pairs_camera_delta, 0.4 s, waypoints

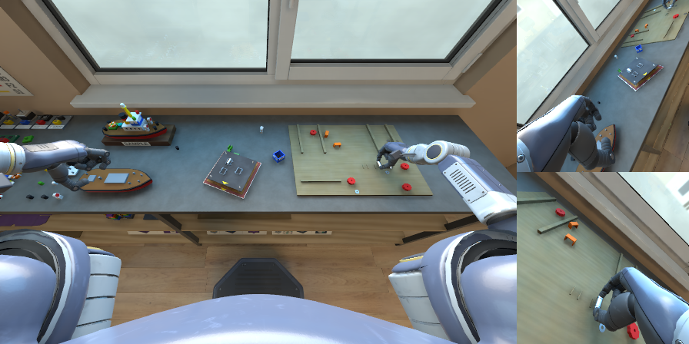R 496 -37 728, 0 52 85, -1 -85 52, 9, tips 15 29 124, 16 63 125, 7 44 66, -10 40 59, -21 40 54. L -419 11 467, 1 54 84, -48 74 -47, 21, tips 17 -22 107, 17 -72 108, 6 -43 74, -10 -40 66, -21 -39 60. Base. Head 0 57. Camera 631, 0 -54 -84

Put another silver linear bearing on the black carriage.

R: position x=+1 y=-31 z=-49 rotation rx=+0.1 ry=+0.0 rz=+0.1 grip=-9 thumb thumb_x=+1 thumb_y=+10 thumb_z=-2 index index_x=+1 index_y=-9 index_z=-3 middle middle_x=+0 middle_y=+1 middle_z=-3 ring ring_x=+0 ring_y=+1 ring_z=-2 little little_x=+0 little_y=+2 little_z=-3 | L: position x=+0 y=+0 z=+0 grip=+1 thumb thumb_x=+0 thumb_y=+0 thumb_z=+0 index index_x=+0 index_y=+0 index_z=+0 middle middle_x=+0 middle_y=+0 middle_z=+1 ring ring_x=+0 ring_y=+0 ring_z=+0 little little_x=+0 little_y=+1 little_z=-1 | base forward=+0 left=+0 turn_left=+0.0
